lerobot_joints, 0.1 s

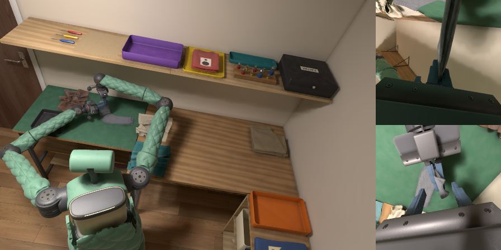R joints 113 38 -98 93 107 -95 -48, 818 -162 182, 0 0 -100, 98 21 0, 60. L joints 79 30 -76 99 118 -17 144, 821 -169 137, 20 -98 -9, 98 20 -1, 4. Torso joints 406. Base. Camera -683 -39 1547, 58 -36 -73, -38 -91 15
{"right_j1.pos": 112.7, "right_j2.pos": 37.7, "right_j3.pos": -98.2, "right_j4.pos": 92.7, "right_j5.pos": 107.4, "right_j6.pos": -94.6, "right_j7.pos": -47.5, "right_grip.pos": 55, "left_j1.pos": 78.7, "left_j2.pos": 29.6, "left_j3.pos": -76.5, "left_j4.pos": 99.5, "left_j5.pos": 117.9, "left_j6.pos": -17.4, "left_j7.pos": 143.9, "left_grip.pos": 4, "t1.pos": 405.6, "forward.pos": 0.0, "left.pos": 0.0, "turn_left.pos": 0.0}

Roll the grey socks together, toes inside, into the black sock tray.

{"right_j1.pos": 113.3, "right_j2.pos": 38.8, "right_j3.pos": -97.2, "right_j4.pos": 92.8, "right_j5.pos": 107.9, "right_j6.pos": -96.2, "right_j7.pos": -50.1, "right_grip.pos": 55, "left_j1.pos": 78.8, "left_j2.pos": 29.6, "left_j3.pos": -76.5, "left_j4.pos": 99.5, "left_j5.pos": 117.8, "left_j6.pos": -17.4, "left_j7.pos": 143.9, "left_grip.pos": 3, "t1.pos": 405.5, "forward.pos": 0.0, "left.pos": 0.0, "turn_left.pos": 0.0}
